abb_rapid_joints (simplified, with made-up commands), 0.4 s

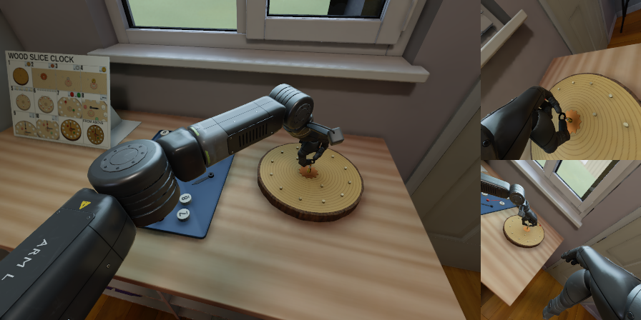R joints 169 81 -89 114 -72 115 -142, 300 -380 361, 1 0 -100, 100 0 1, 96, tips 15 -12 123, 21 106 124, 4 106 125, -13 107 122, -28 104 102. L joints 100 -7 -83 47 81 -57 4, 642 -163 67, 1 0 -100, -64 77 0, 6, tips 18 -32 107, 18 -60 108, 7 -45 63, -10 -43 56, -22 -42 51. Torso joints 158. Base. Head 3 29. Camera 186 2 464, 75 5 -65, 5 -100 -1
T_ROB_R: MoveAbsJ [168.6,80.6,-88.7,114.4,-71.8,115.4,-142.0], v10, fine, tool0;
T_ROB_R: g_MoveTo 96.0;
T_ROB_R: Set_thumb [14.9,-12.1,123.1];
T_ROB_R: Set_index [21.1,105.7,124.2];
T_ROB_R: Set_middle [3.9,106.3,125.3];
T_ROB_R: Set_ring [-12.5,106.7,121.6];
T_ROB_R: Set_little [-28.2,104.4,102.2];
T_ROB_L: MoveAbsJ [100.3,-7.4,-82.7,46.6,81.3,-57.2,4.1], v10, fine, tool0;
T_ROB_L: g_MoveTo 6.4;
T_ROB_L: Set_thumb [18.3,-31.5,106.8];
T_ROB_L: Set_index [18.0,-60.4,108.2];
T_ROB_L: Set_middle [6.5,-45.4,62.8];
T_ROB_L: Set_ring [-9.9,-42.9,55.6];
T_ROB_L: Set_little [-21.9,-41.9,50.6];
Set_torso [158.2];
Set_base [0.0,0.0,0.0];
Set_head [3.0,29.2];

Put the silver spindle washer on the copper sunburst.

T_ROB_L: MoveAbsJ [98.4,-7.4,-83.2,46.5,80.1,-55.7,4.1], v50, fine, tool0;
T_ROB_L: g_MoveTo 0.0;
T_ROB_L: Set_thumb [18.1,-34.6,104.8];
T_ROB_L: Set_index [19.0,-54.4,105.2];
T_ROB_L: Set_middle [6.6,-44.7,63.5];
T_ROB_L: Set_ring [-10.4,-42.7,56.3];
T_ROB_L: Set_little [-21.2,-41.1,51.2];
